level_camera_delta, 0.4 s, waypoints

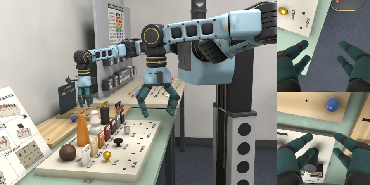R -266 314 1377, 0 100 0, 4 0 100, 42, tips 18 -29 131, 19 29 131, -19 29 131, -19 -29 131. L 49 224 845, 0 100 0, 99 0 14, 60, tips 18 38 131, 19 -38 131, -19 -38 131, -19 38 131. Base. Camera 1238, -1 19 98, 100 4 0

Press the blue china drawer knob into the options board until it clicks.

R443542523500514500500i500500500m500499500r500500500 L500500500500500500500t500500500i500499500m500500500r500500500
